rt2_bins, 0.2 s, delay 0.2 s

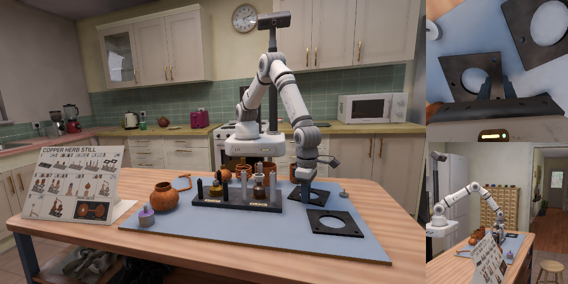R 582 281 26, 0 0 -100, 94 -33 0, 25. Base. Camera 1360 196 402, -93 -30 -20, -29 95 -7

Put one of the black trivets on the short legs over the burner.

0 128 127 147 128 128 128 220 128 128 128
